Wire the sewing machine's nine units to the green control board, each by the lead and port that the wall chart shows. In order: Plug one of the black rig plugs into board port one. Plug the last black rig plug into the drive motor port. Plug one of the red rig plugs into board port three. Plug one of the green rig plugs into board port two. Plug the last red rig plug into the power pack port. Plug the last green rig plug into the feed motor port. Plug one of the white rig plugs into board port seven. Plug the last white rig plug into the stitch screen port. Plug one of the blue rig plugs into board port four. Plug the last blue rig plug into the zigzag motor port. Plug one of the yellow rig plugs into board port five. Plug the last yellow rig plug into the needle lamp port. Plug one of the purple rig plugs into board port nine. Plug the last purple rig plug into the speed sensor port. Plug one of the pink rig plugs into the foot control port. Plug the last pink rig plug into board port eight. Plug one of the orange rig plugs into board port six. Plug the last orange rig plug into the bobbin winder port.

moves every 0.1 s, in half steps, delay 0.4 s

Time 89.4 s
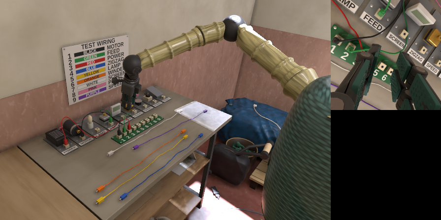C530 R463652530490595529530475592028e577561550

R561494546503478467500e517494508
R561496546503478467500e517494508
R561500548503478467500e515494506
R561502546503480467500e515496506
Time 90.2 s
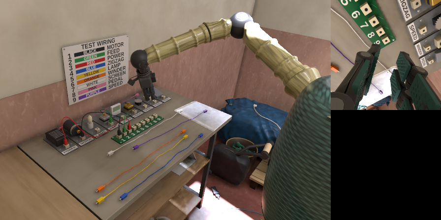C530 R489649549523590536485466593028e585558554

R559518544504480469504
R559518544503478467500e509506507
R557520544504478469504e509506507
R557524544504478469500
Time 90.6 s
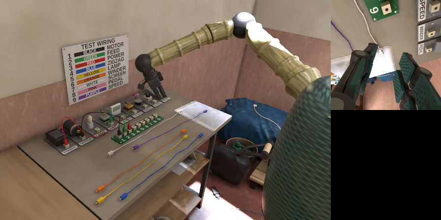C530 R501651560537582543463470588036e589558556

R557522542504480469503
R556522540506480469500
R557526542506478469504
R557534542504478469500e486486488
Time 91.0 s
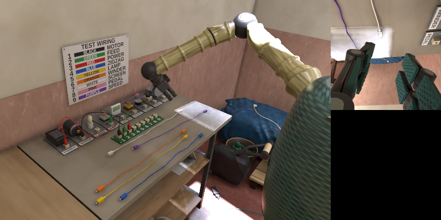C530 R514656570547571552444478580045e591558557

R550542537502482473503e473486482
R534550525503488479500e472508490
R520550513502492488500e480524499
R509540507
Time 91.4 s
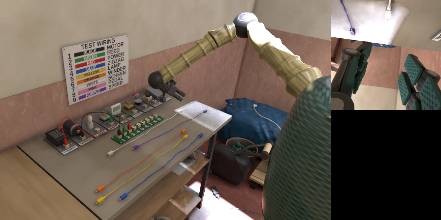C530 R526661579553558563428491569052e592557557

R500520500
hold
hold
hold
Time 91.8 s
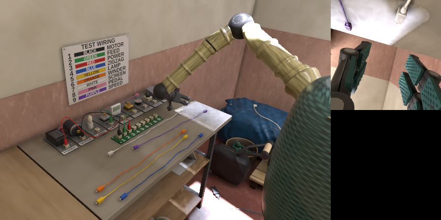C530 R533671585554549568422500563055e587559555

hold
R500508500500500500469
R500518500
R498530500
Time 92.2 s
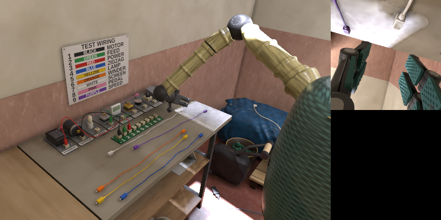C530 R533673585554549568422500562055e586560555

R498538500498500500500e488526504
R500538500e491528505
R500532500e493526505
R500520498e494518503
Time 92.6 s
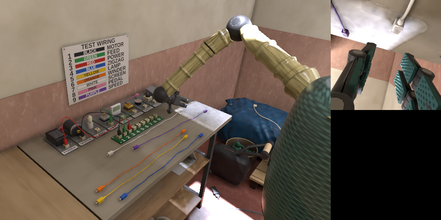C530 R533676585554549568422500563029e585561555

R500512498e496508501
hold
hold
R500498500500500500476
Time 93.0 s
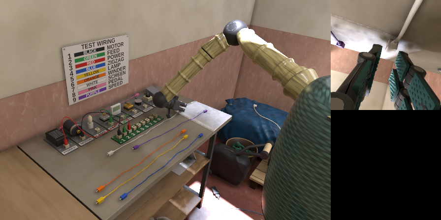C530 R532684585554550567422500563024e582567555

hold
hold
hold
hold
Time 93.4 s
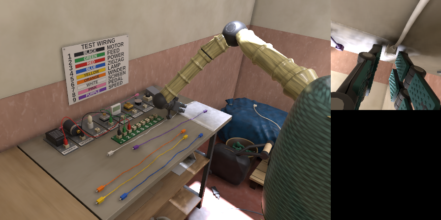C530 R532685585554550568422500562024e582568555

hold
R500478498500500502500
R497458494501504506500
R490448487498512516500e531470506
R485450482497518525500e538476511
